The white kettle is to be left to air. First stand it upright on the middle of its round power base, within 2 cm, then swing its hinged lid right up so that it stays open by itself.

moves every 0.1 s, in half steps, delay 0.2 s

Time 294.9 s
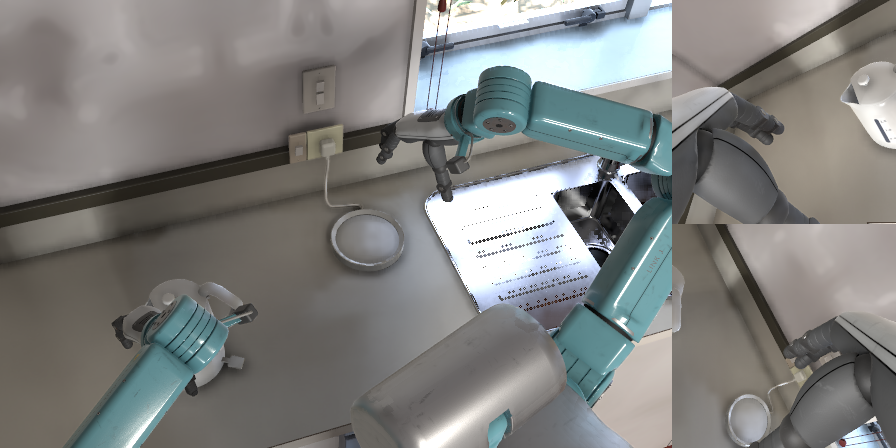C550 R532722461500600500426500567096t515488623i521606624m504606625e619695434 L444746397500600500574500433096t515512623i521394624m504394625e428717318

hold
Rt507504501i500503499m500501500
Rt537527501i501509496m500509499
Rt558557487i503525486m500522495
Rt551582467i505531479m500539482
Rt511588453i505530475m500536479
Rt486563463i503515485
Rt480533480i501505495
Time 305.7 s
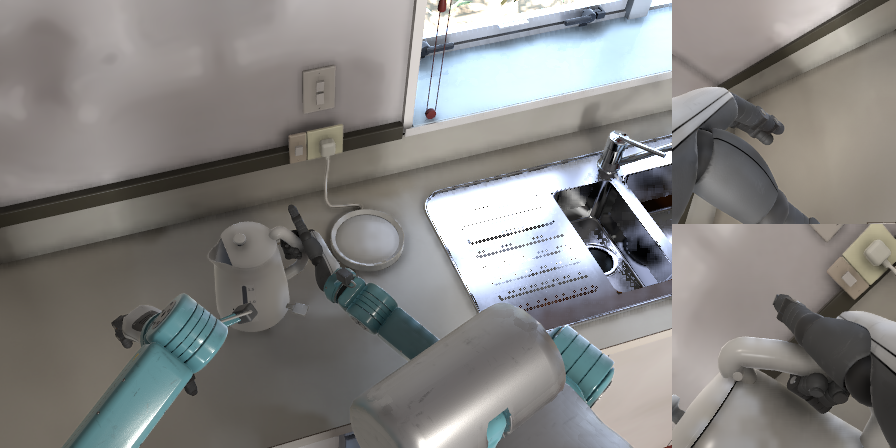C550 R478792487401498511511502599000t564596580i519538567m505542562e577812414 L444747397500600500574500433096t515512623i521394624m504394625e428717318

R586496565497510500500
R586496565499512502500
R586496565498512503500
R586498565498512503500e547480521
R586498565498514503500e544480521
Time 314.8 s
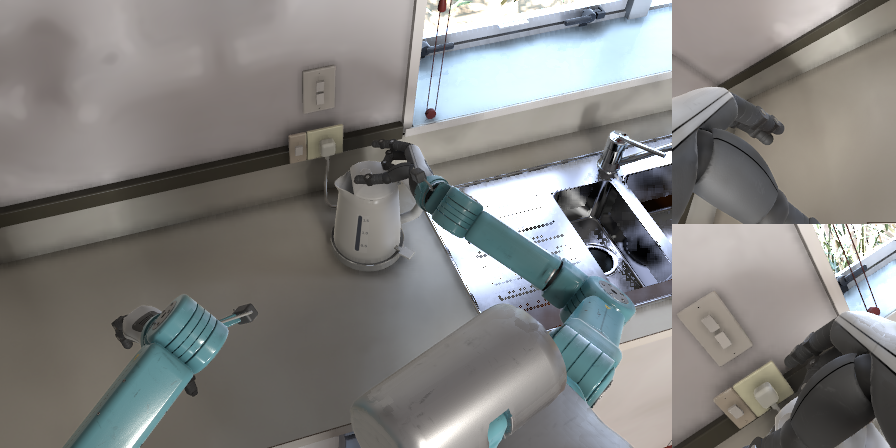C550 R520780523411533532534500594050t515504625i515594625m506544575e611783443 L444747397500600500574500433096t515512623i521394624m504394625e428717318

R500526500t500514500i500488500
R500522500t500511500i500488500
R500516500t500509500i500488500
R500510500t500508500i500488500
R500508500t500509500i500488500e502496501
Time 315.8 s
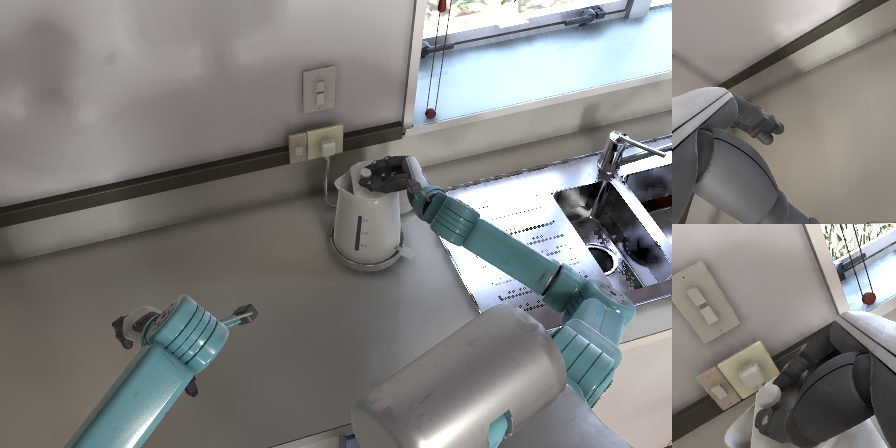C550 R520787523413537532534499594003t516533623i516559623m506544573e611784442 L444747397500600500574500433096t515512623i521394624m504394625e428717318

Rt503528487m501500497
Rm500500497
Rt502525489i504478490m500500497
Rt502521491i504482492m500500497
Rt501519492i503483493m500500497
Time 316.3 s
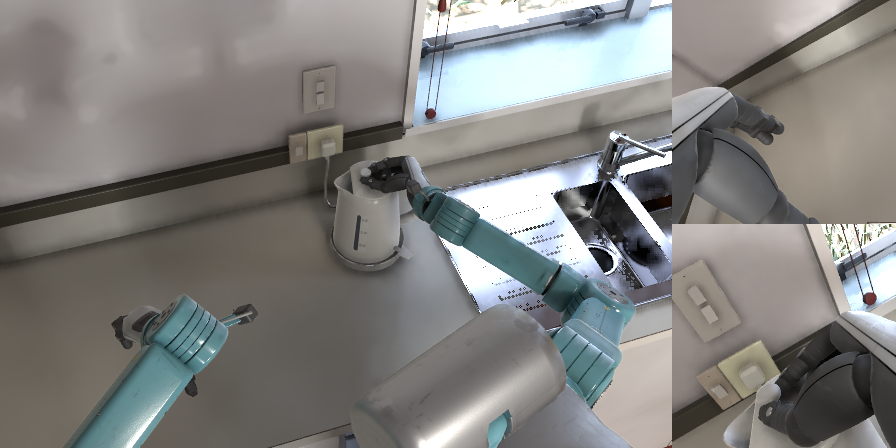C550 R520787523413537531533499594000t516535623i516557623m506544569e611784442 L444747397500600500574500433096t515512623i521394624m504394625e428717318

Rt499518493i500484493m500500497
Rt497517494m501500497
R500508500500502507500i501486494m501500497
R503512500503502512500t501516495m500500497
R502514501504500518500i502487495
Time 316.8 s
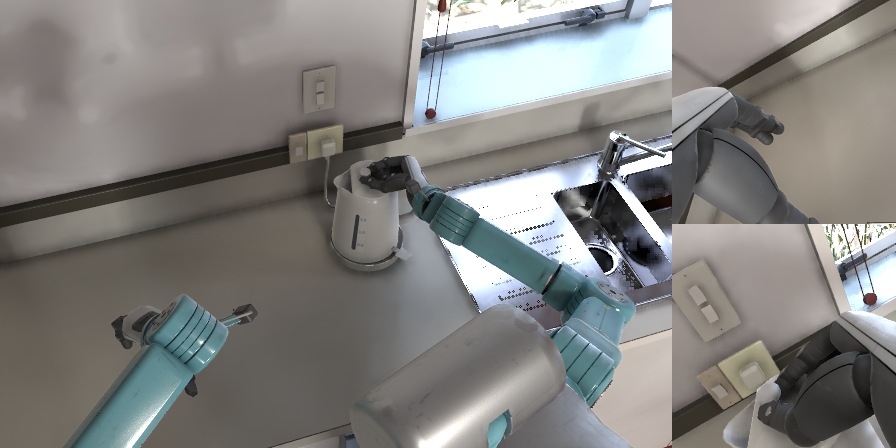C550 R520787523413537531534499594001t516535623i516557624m506545565e611785442 L444747397500600500574500433096t515512623i521394624m504394625e428717318

R501516498503500520500
R501520498501502521500t501516494
R498522499501502521500
R498528499501502521500
R500530500500502520500
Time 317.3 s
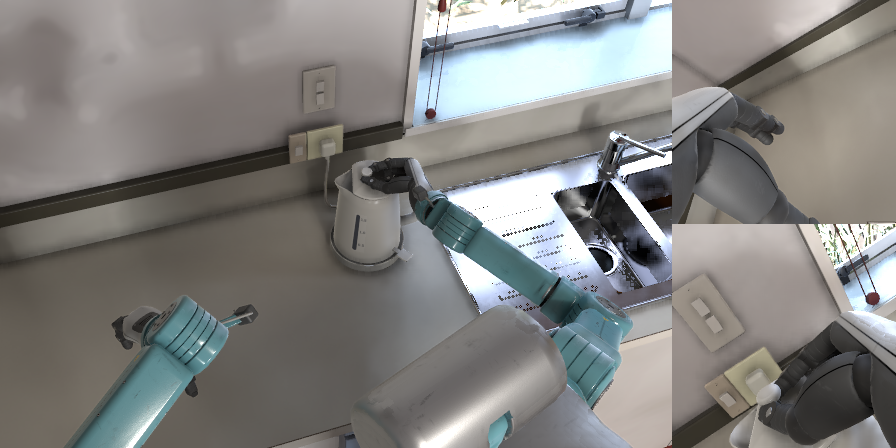C550 R520786523409525533533497594001t517536623i516558624m506545563e609790437 L444746396500600500574500433096t515512623i521394624m504394625e428717318

R500532500498502519500t500514495
R497532500495502516500
R497532500495502514500
hold
hold
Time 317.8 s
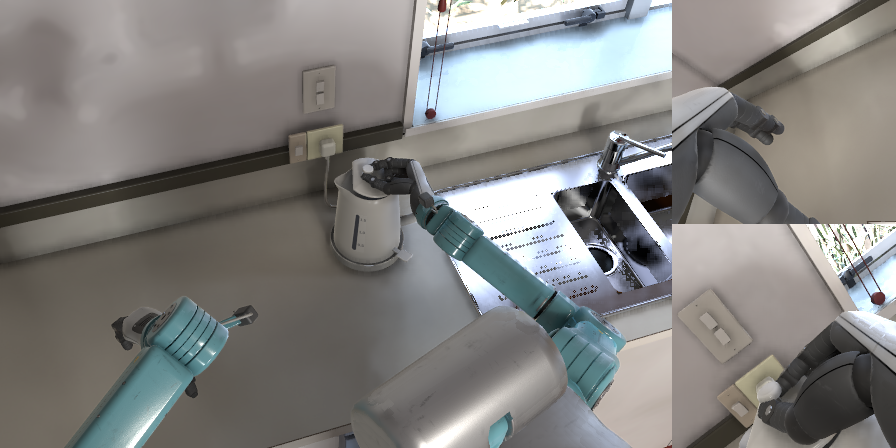C550 R520785522407517533533496594000t517537623i516559624m505545563e607794435 L444746396500600500574500433096t515512623i521394624m504394625e428717318

R500522503486502509500t500510496i502489496m501500500
R503512502480502510500t500503499i501496499m501500500
R506502502481502518500t500501500i500499500m499500500
R512492501484500528500t501501500m499500500
R516484502485500536500i500499500
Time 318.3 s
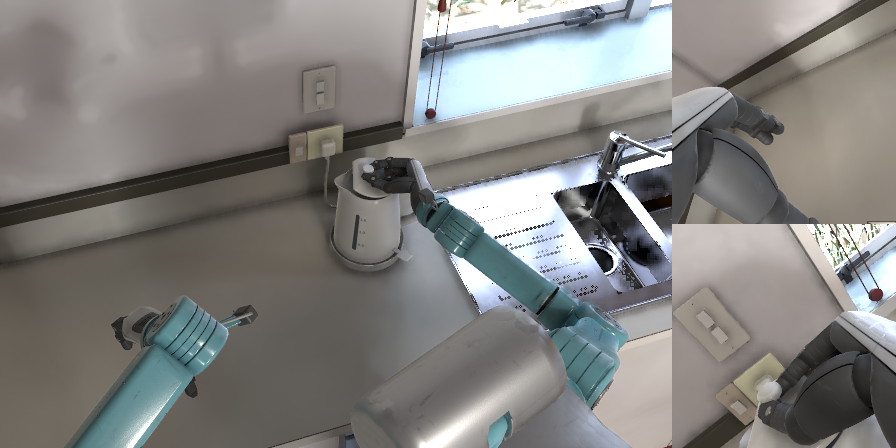C550 R520785523407518532533502594002t516535623i516559624m506545563e609791436 L444747397500600500574500433096t515512623i521394624m504394625e428717318

R519478502487500540500
R522476501489498542500
R523478503491496541500t503504499
R525484504491496541500t503505499
R525488504491496538500t504506498
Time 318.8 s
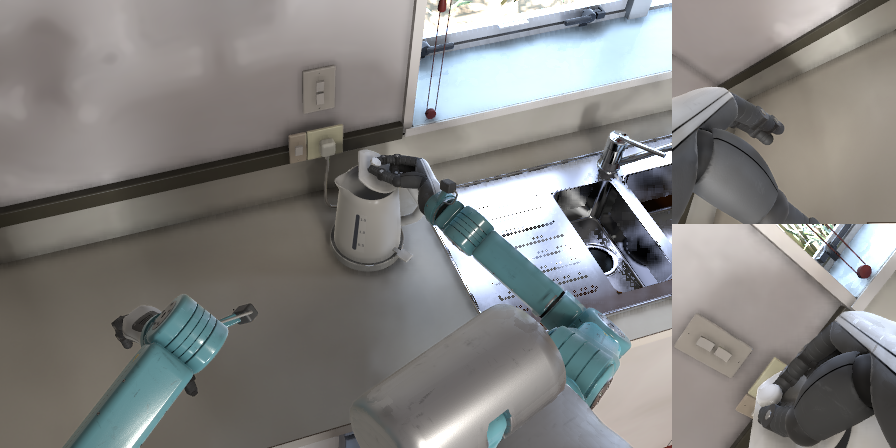C550 R525779523405492529527523594004t515533624i516559624m505545563e610794432 L444746397500600500574500433096t515512623i521394624m504394625e428717318

R525490504492496537500
R525494504492496537500t505507498i499498499
R525498504492494534500t506507498i499497499
R522500504494494531500t507508498
R520502503494496528500
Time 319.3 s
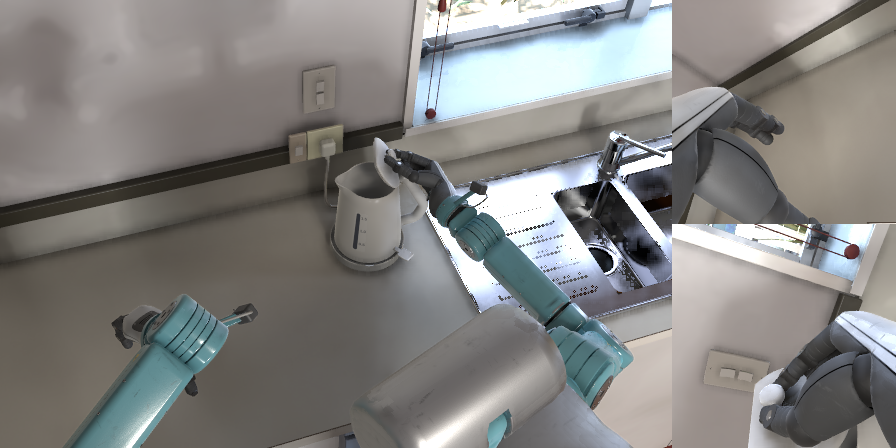C550 R532775524412461528513536592003t514534623i516559624m505545563e611796429 L444746397500600500574500433096t515512623i521394624m504394625e428717318

R518504503495496524500t509509498
R514504501496496519500
R512504501496498515500t510510497i500496498
R504504501497498508500t510510497
R502504501t511511497
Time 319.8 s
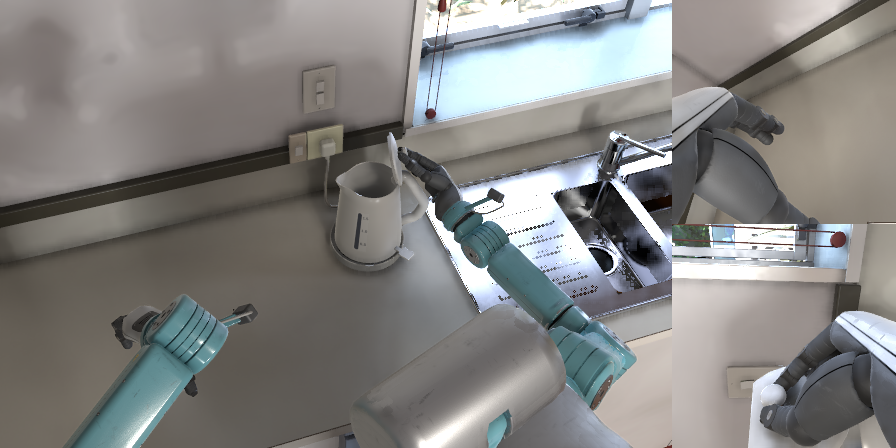C550 R537775524422443526501541591003t514534623i516560624m505545563e611796428 L444746397500600500574500433096t515512623i521394624m504394625e428717318

Rt506504500i499501501m501498511
Rt503505499i500498500m501498510
Rt501509497i501493498m501500505
Rt501510497i501492498m501500497
Rt500505499i500496499m500500498
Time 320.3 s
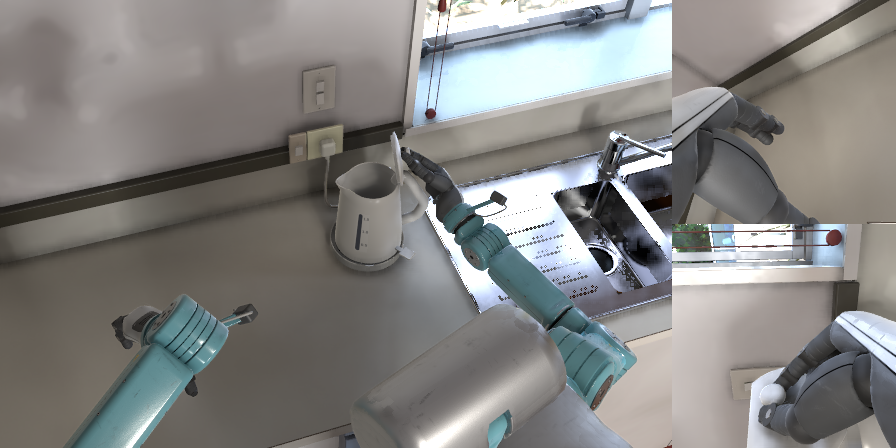C550 R537775524423441526499541591003t515534624i516560625m506543572e612796429 L444746397500600500574500433096t515512623i521394624m504394625e428717318

Rt500501500i500501500m500499501
R503502502t500499500
Rt500498500i500502500
R506500502t500498500i500503500
R509498502500500497500t501499500i500503500
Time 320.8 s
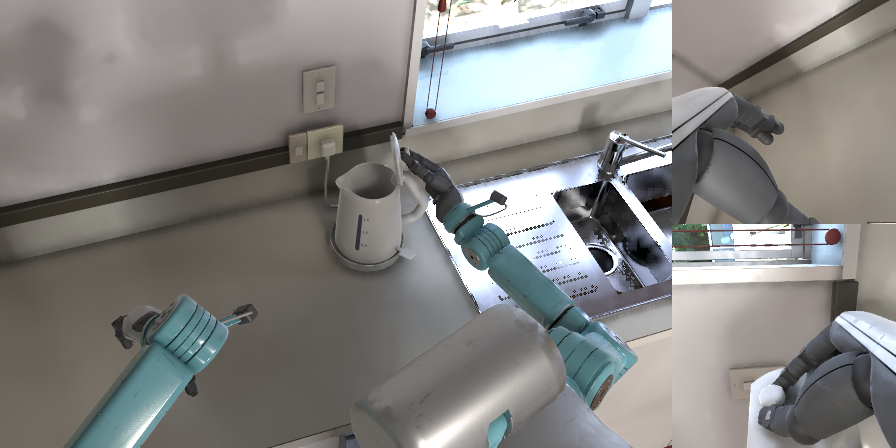C550 R537775524423442526499542591006t515532624i516561625m506543571e612796429 L444746397500600500574500433096t515512623i521394624m504394625e428717318

R519496502502500491500t501491500i499510501m500500501
R532496501502500484500t502484499i499515500m500500502
R546494495503500477500t501484499i499512500
R557488488503500470500t501492500m500501502
R560482480503500470500t500499500
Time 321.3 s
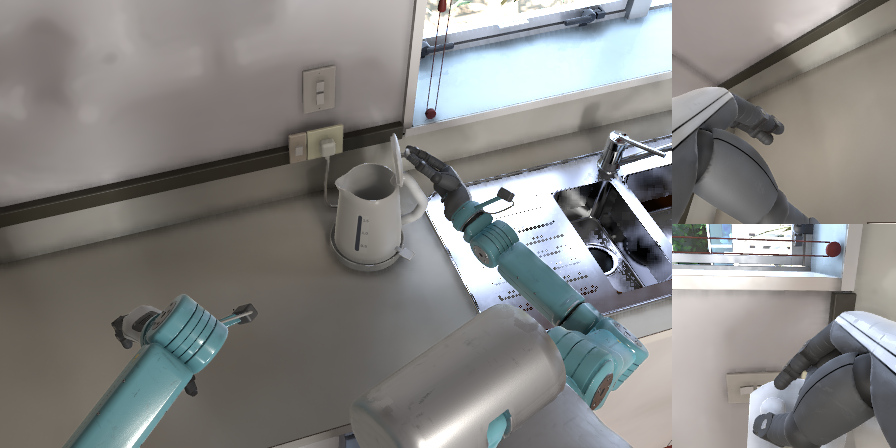C550 R542775524418448526503541591024t515519624i515574625m506543572e620790429 L444746397500600500574500433096t515512623i521394624m504394625e428717318

R554480475502500474500
R544482475503500480500t500502500
R532486481504500485500
R517492490502500491500
R505496496
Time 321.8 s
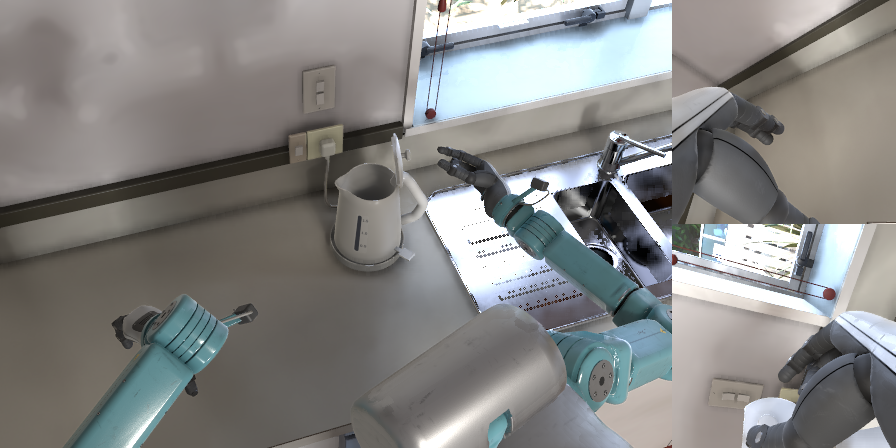C550 R556772519409468525512537592030t515515624i515577625m506543574e636775424 L444746397500600500574500433096t515512623i521394624m504394625e428717318

R501500498
hold
hold
hold
hold
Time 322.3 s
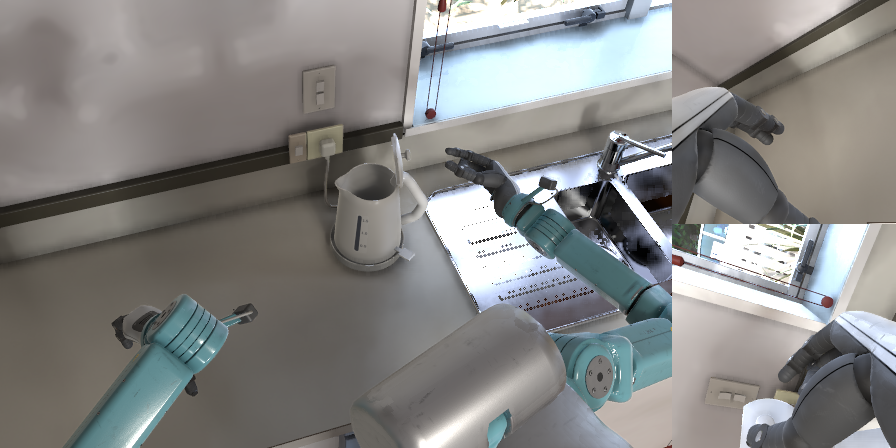C550 R557771518408471525513536592030t515516624i515577625m506543574e637774423 L444747397500600500574500433096t515512623i521394624m504394625e428717318

hold
hold
hold
hold
hold
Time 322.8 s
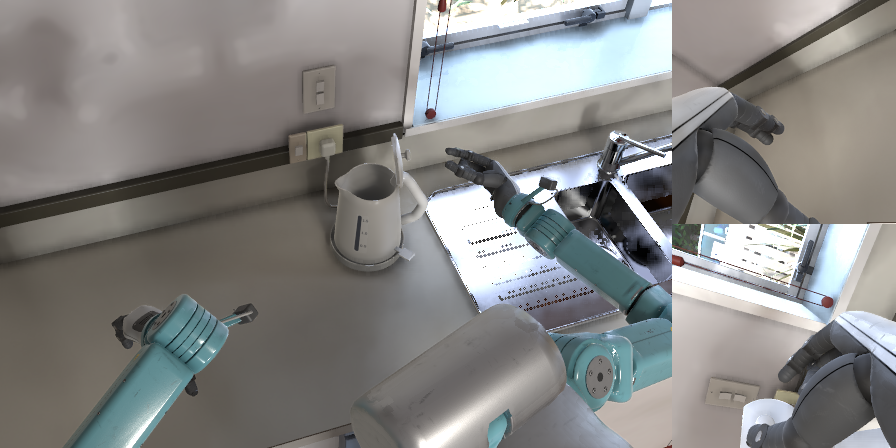C550 R557771518408471525513536592030t515516624i515577625m506543574e637774423 L444746397500600500574500433096t515512623i521394624m504394625e428717318

hold
hold
hold
hold
hold
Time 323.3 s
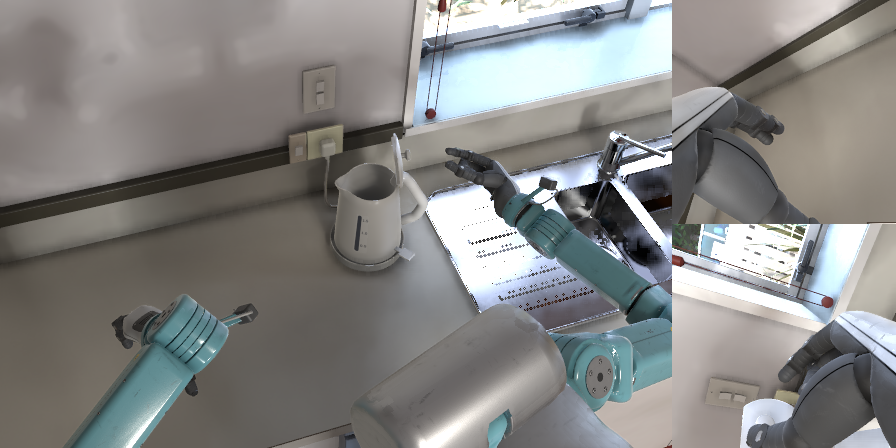C550 R557771518408471525513536592030t515516624i515577625m506543574e637774423 L444746397500600500574500433096t515512623i521394624m504394625e428717318

done
